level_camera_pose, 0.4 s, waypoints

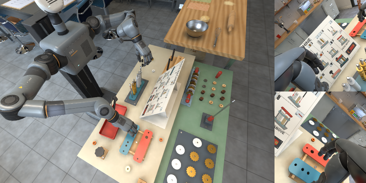R -91 725 211, -1 100 0, 89 0 -45, 70, tips 17 3 124, 28 90 125, 6 90 124, -16 90 121. L 7 585 598, 0 100 0, -72 0 70, 31, tips 17 -23 124, 26 -71 125, 6 -71 125, -15 -70 121. Base. Camera 857, -4 85 53, 100 5 0
R477681303499600500589500455070t500500500i500500500m500500500r500500500 L502646400500600500428500570031t500500500i500500500m500500500r500500500 B500500500

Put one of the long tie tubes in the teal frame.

L532656422499600500413499550031
